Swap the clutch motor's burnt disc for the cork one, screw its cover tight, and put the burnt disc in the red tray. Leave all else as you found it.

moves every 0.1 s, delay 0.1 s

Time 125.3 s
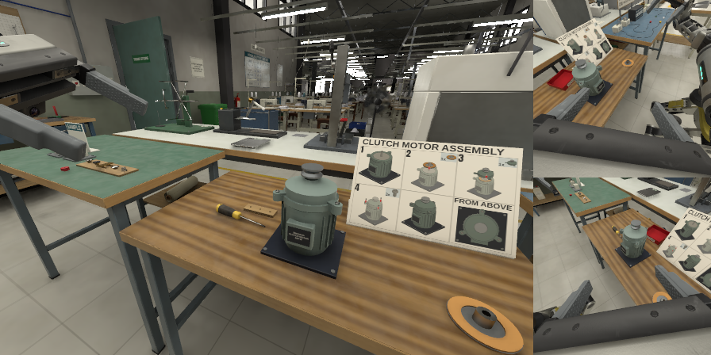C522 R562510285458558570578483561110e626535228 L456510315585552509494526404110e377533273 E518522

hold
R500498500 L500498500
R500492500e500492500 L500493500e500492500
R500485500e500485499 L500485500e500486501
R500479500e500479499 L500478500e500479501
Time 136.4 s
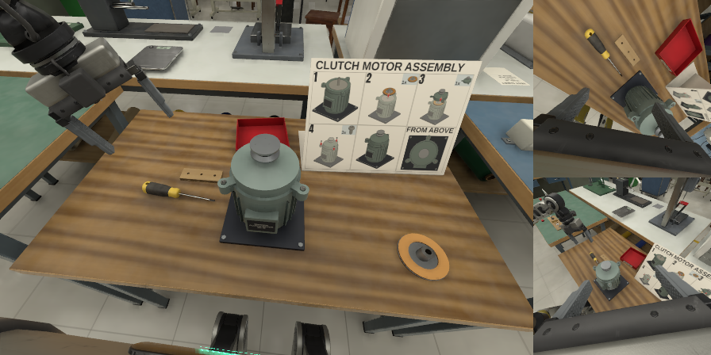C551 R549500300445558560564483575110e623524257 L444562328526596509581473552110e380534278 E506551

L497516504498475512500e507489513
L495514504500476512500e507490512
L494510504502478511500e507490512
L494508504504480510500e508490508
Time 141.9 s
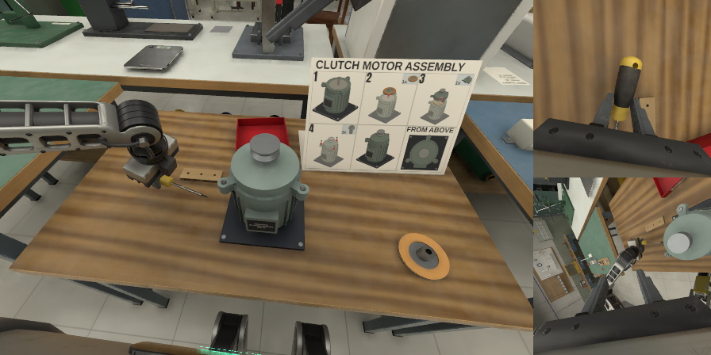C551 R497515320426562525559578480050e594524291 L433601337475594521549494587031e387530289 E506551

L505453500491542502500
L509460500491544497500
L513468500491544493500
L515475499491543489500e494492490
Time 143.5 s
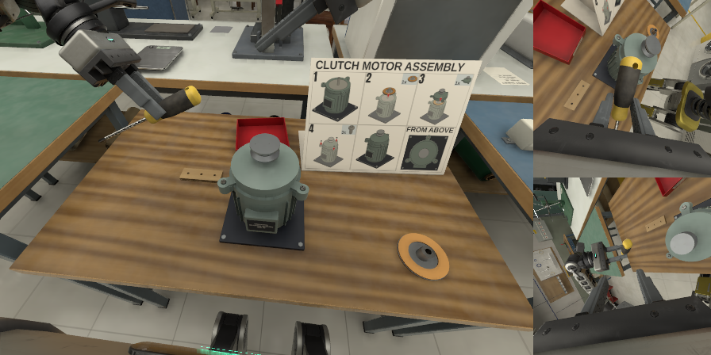C551 R490521322426562525559578480050e589526294 L457553333562575477500471404031e385527287 E506551

R471524509500500501500 L509484497509526481500
R479517506 L506490498507518487500
R489509503 L504495499504509493500
R497503501 L502498499
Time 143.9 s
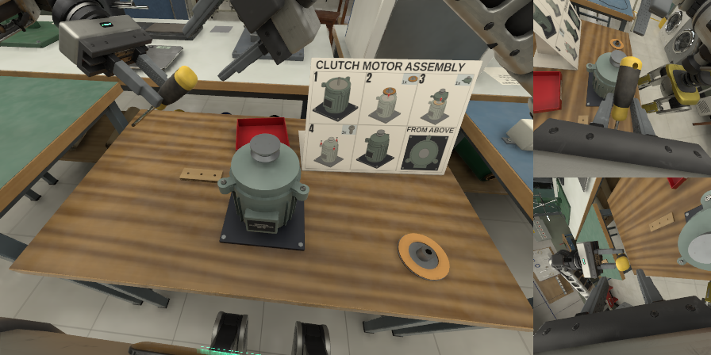C551 R480530326425562525558579480050e583530297 L460548332569562463463486408031e389529290 E506551

hold
hold
R490508503
R481516506
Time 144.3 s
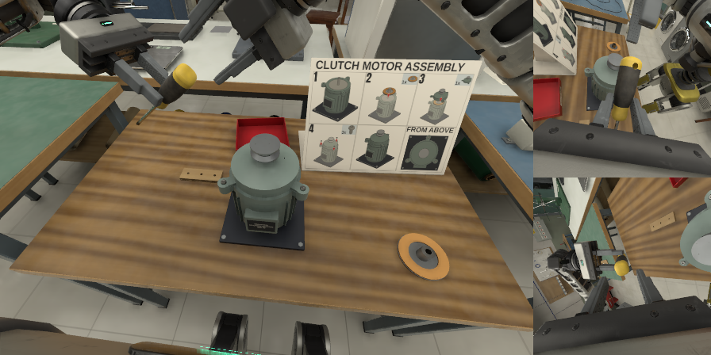C551 R479531326425561525558579480050e581530298 L460547332569561462461488409031e389529291 E506551

R476520507
R476520508
R476519507501500500500
R478518507
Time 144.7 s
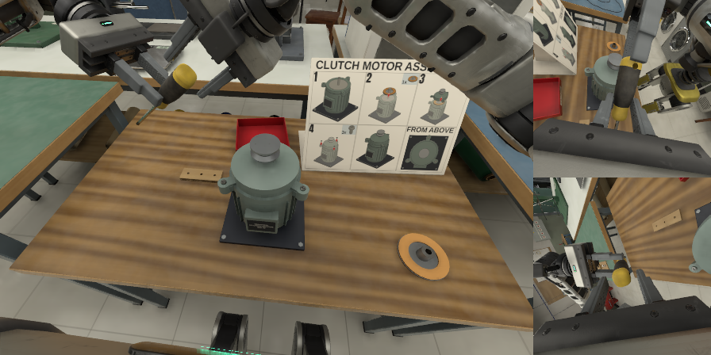C551 R470538329425562525558579480050e575533299 L460547332569561462461488409031e389529291 E506551

R482515506
R487511504
R493506502
hold
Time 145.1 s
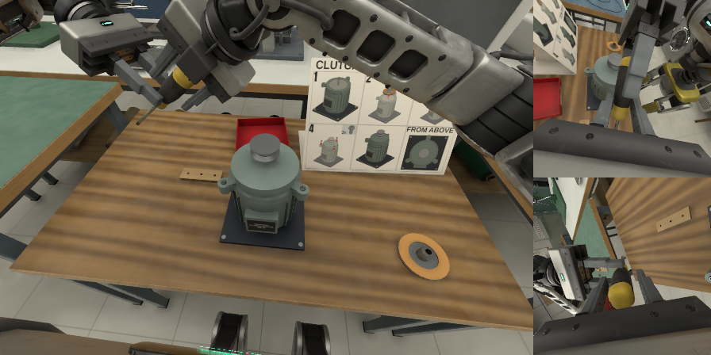C551 R462545332425562525559579481050e569536301 L460547332569561462461488409031e389529291 E506551

hold
R500500500500500500460
R500500500500500500460
R500500500500500500465
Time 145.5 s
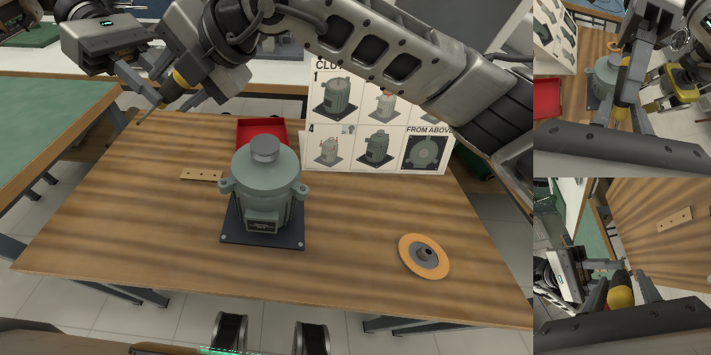C551 R461545332425562525559579481036e568536301 L460547332569561462461488409031e389529291 E506551

hold
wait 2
L499500500500500500525
hold
hold
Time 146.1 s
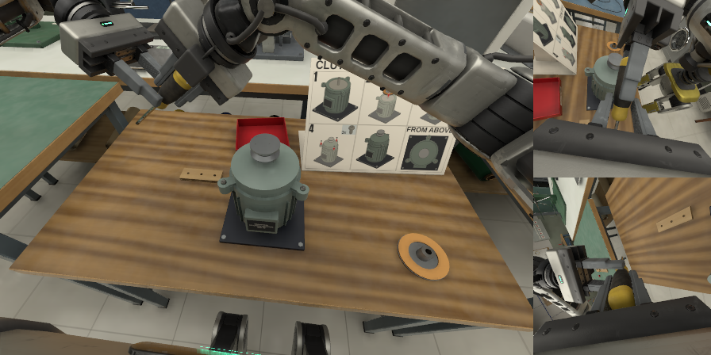C551 R461545332425562525559579481029e568536301 L460547332569561462461488409056e389529291 E506551

hold
L493496504
L480491510
L473488514499494502514
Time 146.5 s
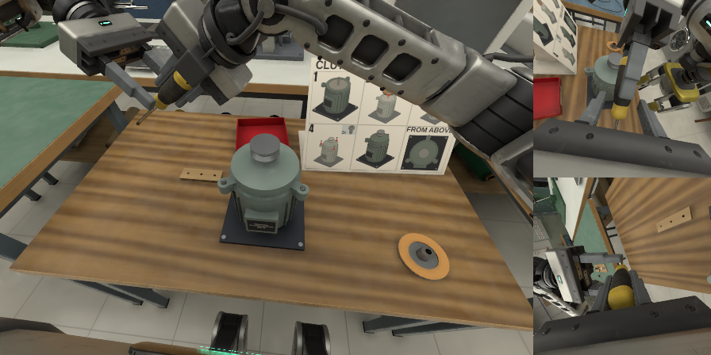C551 R461545332425562525559579481029e568536301 L459547333569561462461488409056e389529291 E506551

L473490516498483506500
R503494497496503498500 L478494515498473508500
R509485492489507494500 L485500512497468510500
R513479488485511490500 L489502509497466510500
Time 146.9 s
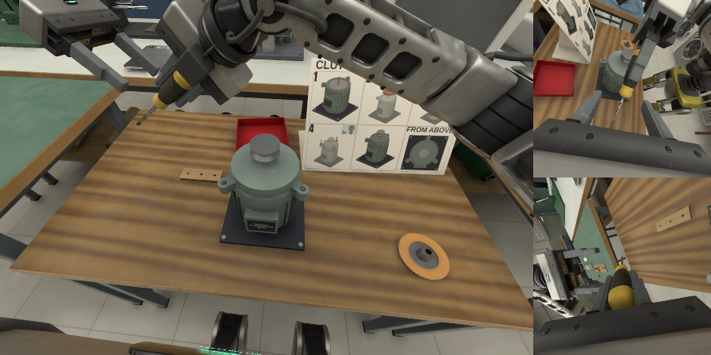C551 R462544331428564525560576475029e567532301 L447543340572567481490483402070e383526284 E506551

R517478486483512486500 L491503509497465510500
R518479484483513483500 L490503509497465510500
R518481482483514481500 L489503508497465511500
R517486482484515479500 L488502508497465511500e494492486
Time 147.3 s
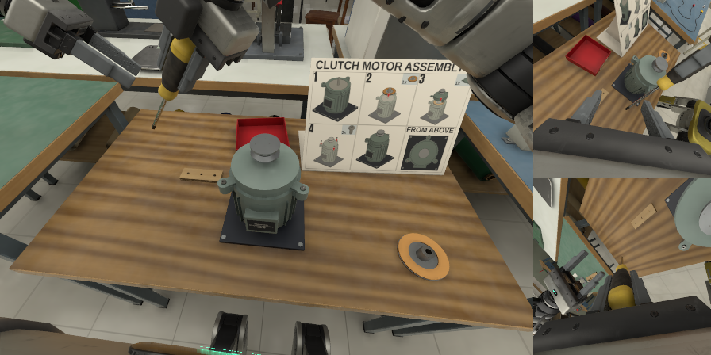C551 R469535325448583518566553447029e562516301 L443544344562577513543481411070e378525275 E506551

R517491482486516478500 L488502507497465510500
R516497483488517479500 L487502507496465510500
R514502485489517480500e480474491 L486502506496465510500
R512506487491517482500e483472489 L487502505497466510500
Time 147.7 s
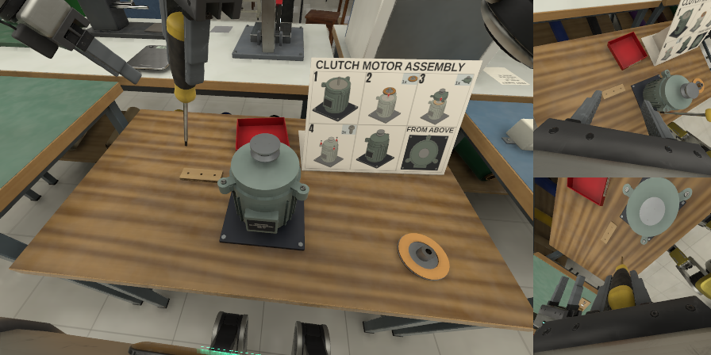C551 R476531318475597509563523426029e554507299 L438545347539586533579487440070e377522273 E506551

R510508489493517484500e487474488 L488502504497468510500
R507507492495513489500e491482491 L490501503497473508500
R503504497 L493501502498481505500
L496501501499490503500
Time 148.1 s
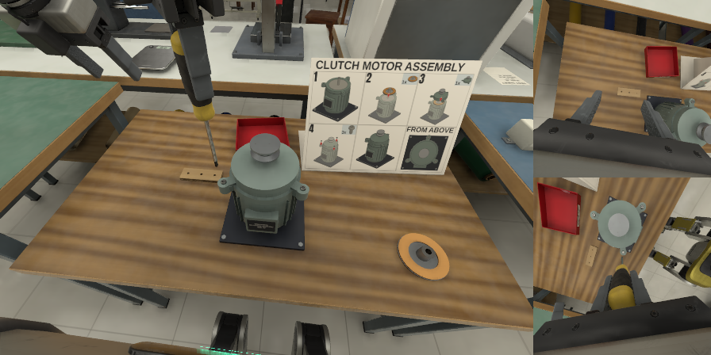C551 R480534313499600500546501411029e548497295 L433546348509591541598498483070e380519277 E506551

R500500500500500500500
hold
L500500500500500500500
hold
R500503500500488500500e501496498
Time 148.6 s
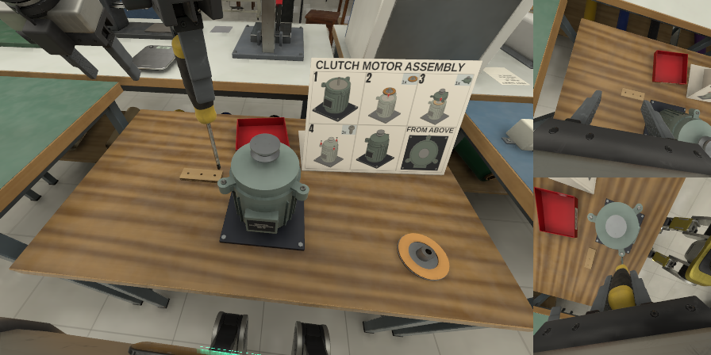C551 R480535313500600500545500411029e548496295 L432546349503591541600500492070e381519279 E506551

R500510501500467500500
R500515501500452500500
R500516501500447500500
R500514501500458501500
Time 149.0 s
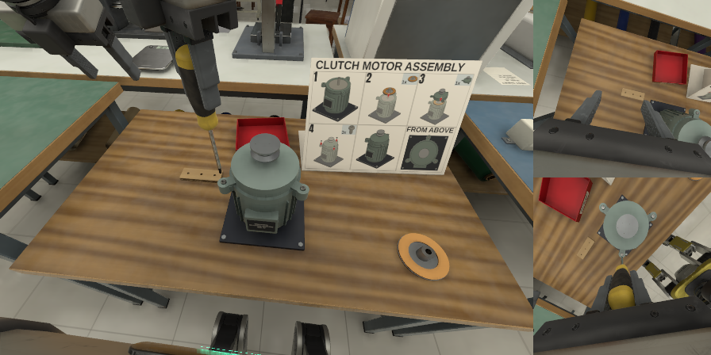C551 R480539313500600500578499437029e548498295 L432546349503591541600500492070e381519279 E506551

R501511500500479501500
R501509500
R500507500
R500505500
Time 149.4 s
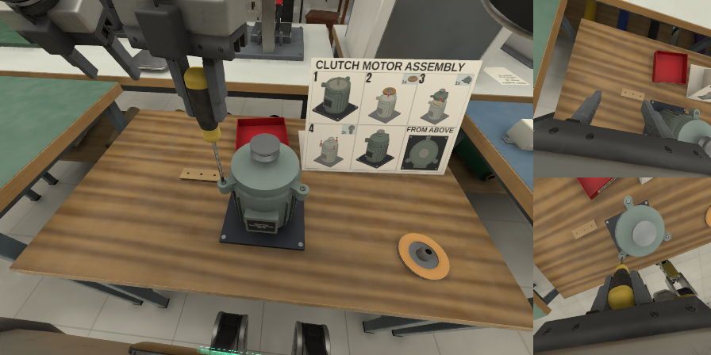C551 R480544313500600500596500471029e550503297 L432546349503591541600500492070e381519279 E506551

R500503500500500500500
hold
hold
R499503500500477499500
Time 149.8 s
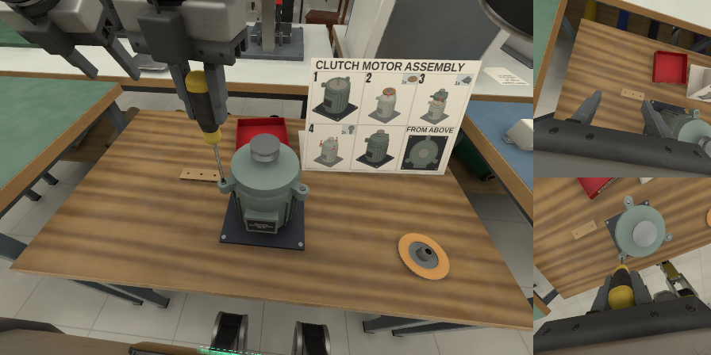C551 R480544313500600500596500471029e550503298 L432546349503591541600500492070e381519279 E506551

R499503500500455499500
R499503501500446500500
R500503500500444500500e500498500
R499503500500444500500
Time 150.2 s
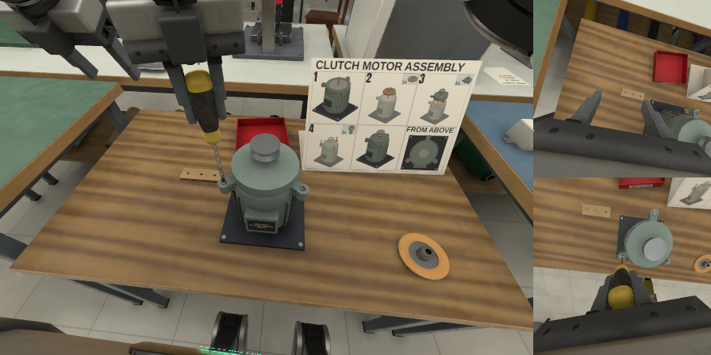C551 R480544313500600500595500533029e549505298 L432546349503591541600500492070e381519279 E506551

R499503500500444500500
R499503500500444499500e499499499
R500503500500444500500
R500503500500445500500e500502501
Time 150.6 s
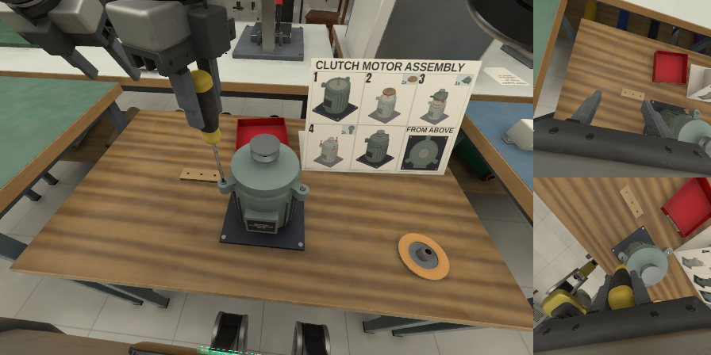C551 R480544313500600500540500592029e549504298 L432546349503591541600500492070e381519279 E506551

R500503500500445500500
R500503500500444499500e500497499
R500503500500444499500
R500503500500444500500
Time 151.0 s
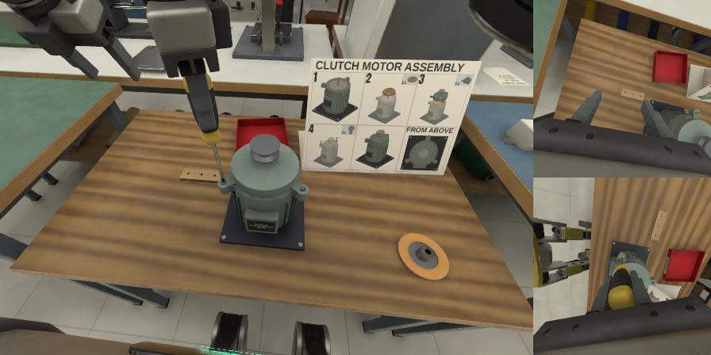C551 R479544313500600500460500592029e549504298 L432546349503591541600500492070e381519279 E506551

R500503500500444500500e501499499
R500503500501444500500
R500503500501445500500
R501503501500445500500e501499500
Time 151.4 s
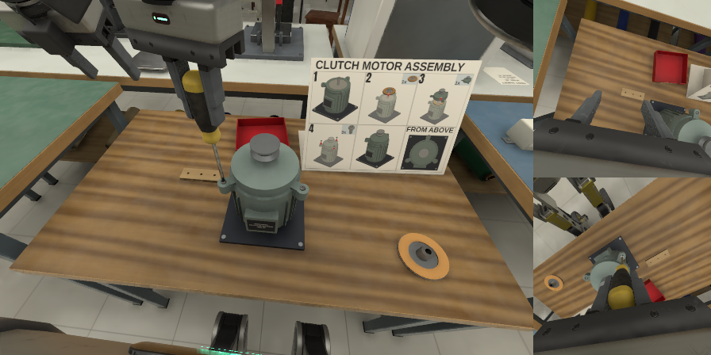C551 R480544313500600500403500524029e549505298 L432546349503591541600500492070e381519279 E506551

R501503501500444500500
R500503500501444500500e500502501
R500502500501448500500
R500498501500467500500
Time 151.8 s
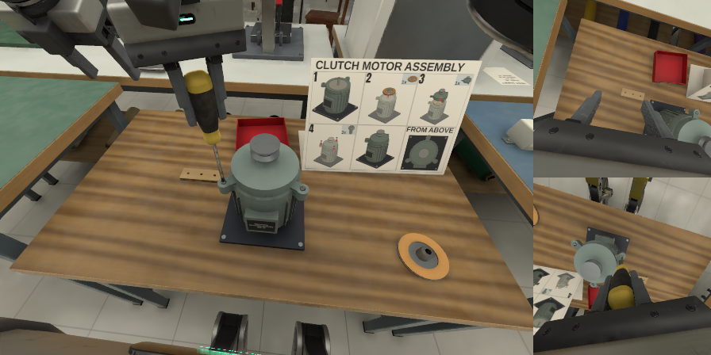C551 R480544312500600500411500454029e549504298 L432546349503591541600500492070e381519279 E506551

R500493501500491500500e499501500
R499493500501522500500e498498499
R499497499501546500500e499494498
R499500500500556500500
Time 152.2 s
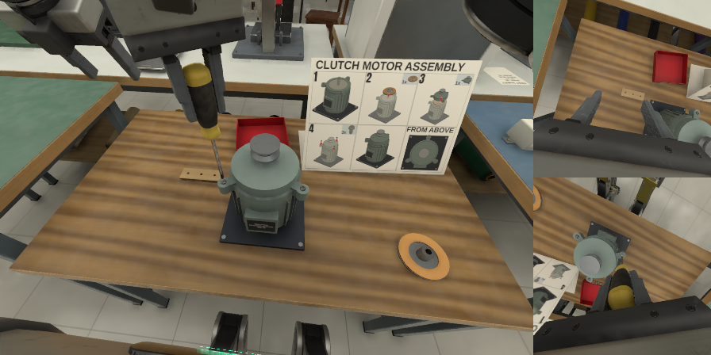C551 R480542313500600500405500468029e548504298 L432546349503591541600500492070e381519279 E506551

R500499501500558500500
R500500501500559500500
R500500500500559501500
R500500500500559501500
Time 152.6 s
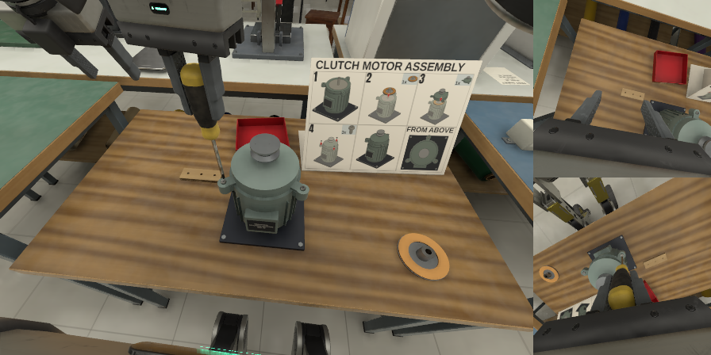C551 R480542313500600500414500552029e549501297 L432546349503591541600500492070e381519279 E506551

R500499501500558500500
R500499501500558500500
R499500500500559500500e500487494
R500500500500559500500
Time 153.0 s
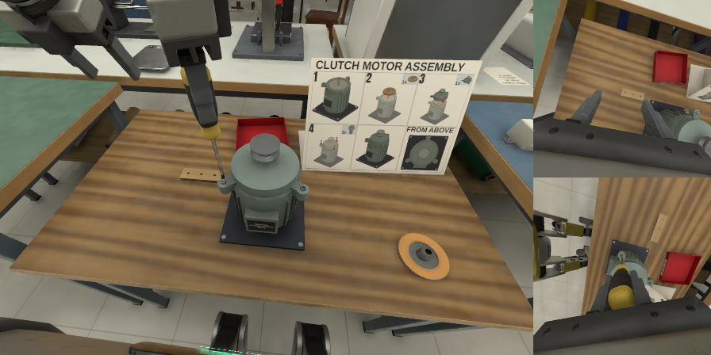C551 R480542313500600500484500599029e549496294 L432546349503591541600500492070e381519279 E506551

R500499501500559500500
R500500501500559500500
R501500500500558500500
R501500500500558500500e499485491
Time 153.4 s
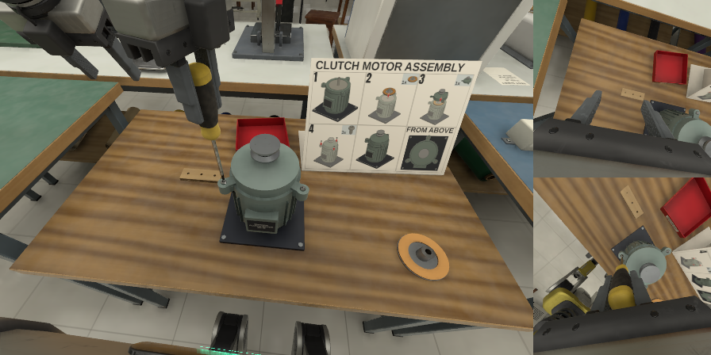C551 R480542313500600500566500575029e549491292 L432546349503591541600500492070e381519279 E506551

R501499500500559500500
R500499500500559500500
R500500500500558500500
R501500500500558500500
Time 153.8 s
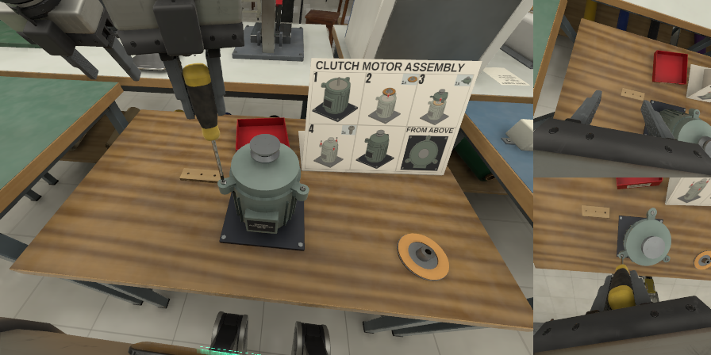C551 R480542313500600500600500509029e548487289 L432546349503591541600500492070e381519279 E506551

R501500499500559500500
R500500499500559500500
R500500499500555500500
R500504500500534500500
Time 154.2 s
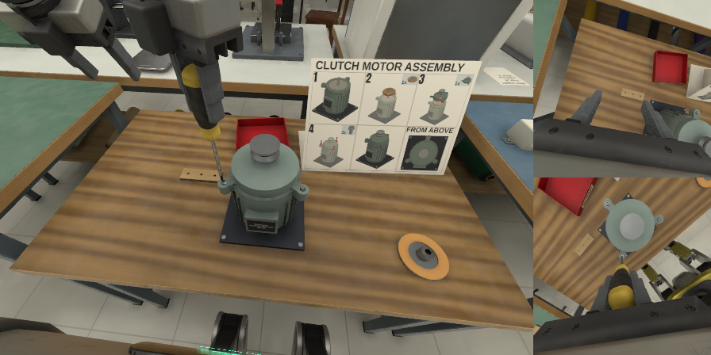C551 R480543313500600500571500430029e546481284 L432546349503591541600500492070e381519279 E506551

R501508500500512500500
R500507500
R500504500500500500500
L500500500
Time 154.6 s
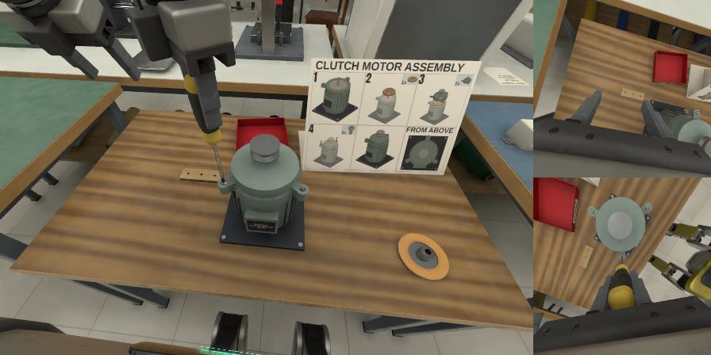C551 R480544313500600500555500417029e545480283 L432546349503591541600500492070e381519279 E506551

hold
R500503500500496500500
R500503501500477500500
R499503501500456500500e503510508
R500503501500445500500
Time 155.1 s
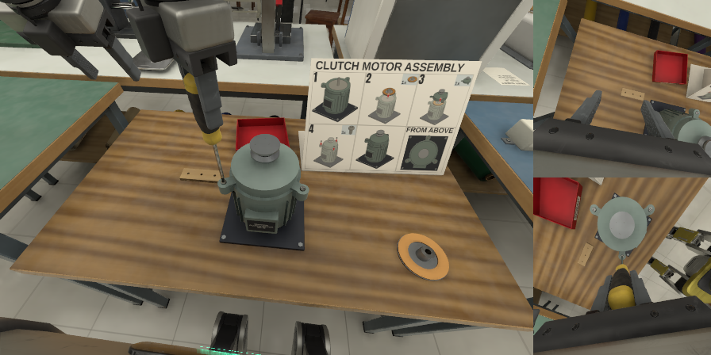C551 R480544313500600500566500425029e546480284 L432546349503591541600500492070e381519279 E506551

R500503501500443500500
R500503501500443500500
R500503501500443500500
R499503501500443500500
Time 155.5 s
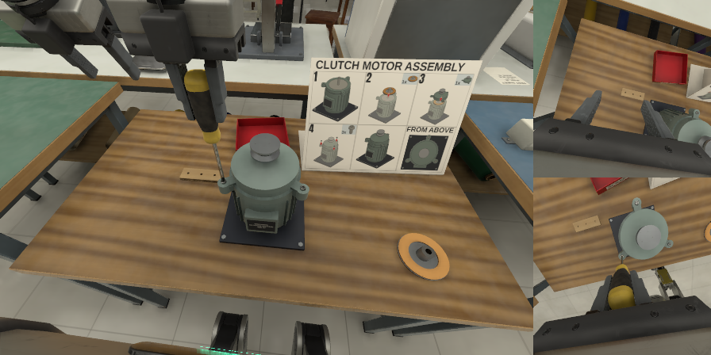C551 R480544313500600500600500506029e548487289 L432546349503591541600500492070e381519279 E506551

R499503501500443500500
R500503500500443500500
R500503500500443500500
R500503500500443500500e501511507
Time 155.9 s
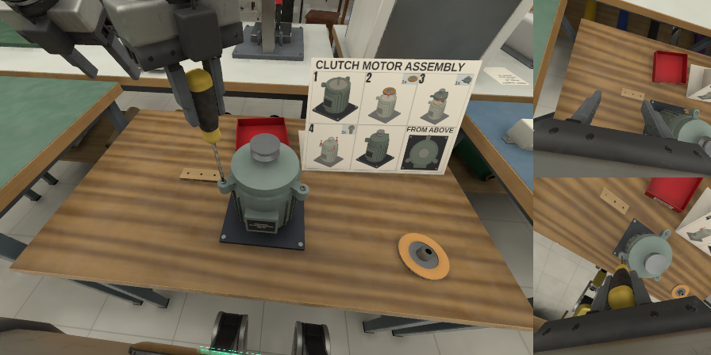C551 R480544313500600500563500578029e549493293 L432546349503591541600500492070e381519279 E506551

R500503501500443500500
R500503500500443500500
R500503500500443500500
R500503500500443500500
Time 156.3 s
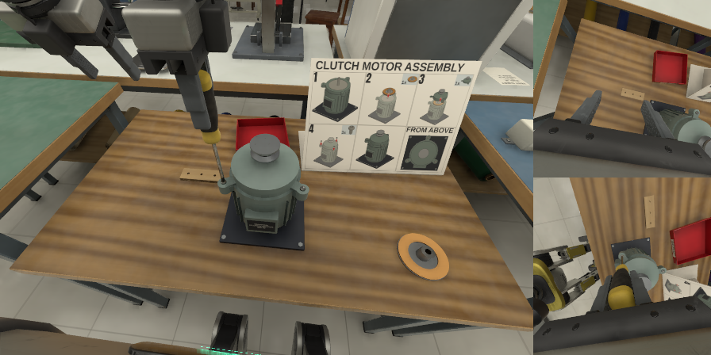C551 R480544313500600500485500599029e549497295 L432546349503591541600500492070e381519279 E506551

R500503500500443500500
R500503500500443500500
R500503501500443500500
R501503501500443500500
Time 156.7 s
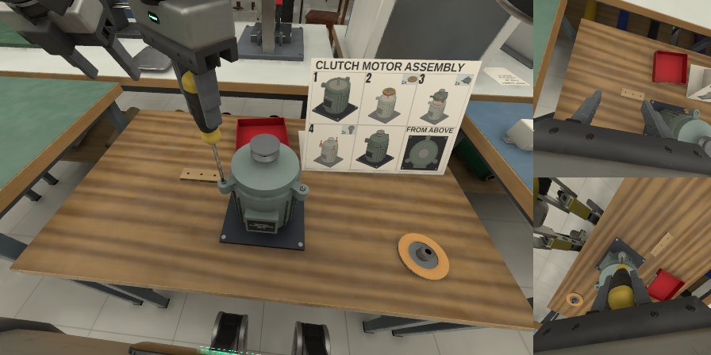C551 R480544313500600500417500555029e549502297 L432546349503591541600500492070e381519279 E506551

R501503501500443500500
R501503500500443500500e501506502
R500502500500446500500e501497499
R500498501500466500500
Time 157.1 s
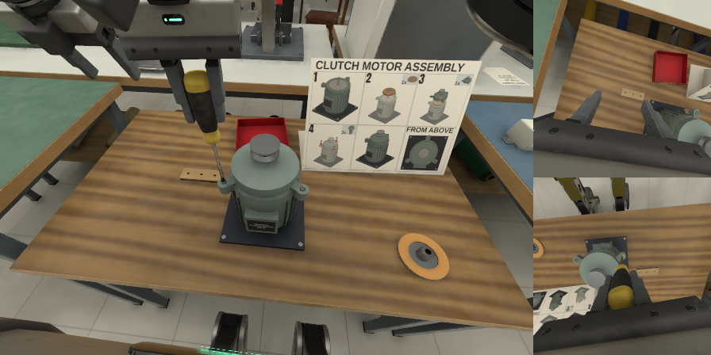C551 R480544313500600500403500476029e549503298 L432546349503591541600500492070e381519279 E506551

R500493501500491500500
R500493500500521500500
R500497500500545500500e500488495
R499499500500556500500
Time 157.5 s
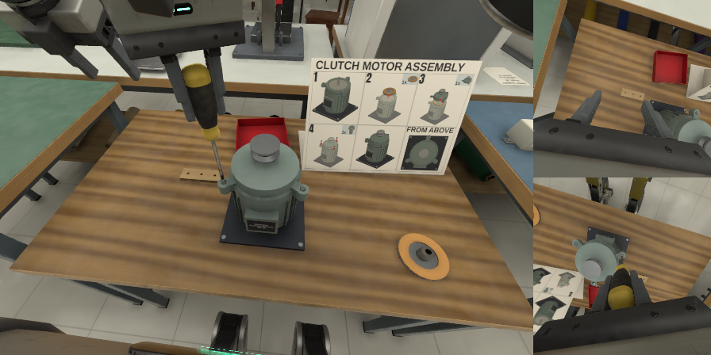C551 R480542313500600500402500480029e549500296 L432546349503591541600500492070e381519279 E506551

R499499501500559500500
R500500501500559500500
R500500501500559500500
R500500500500559500500
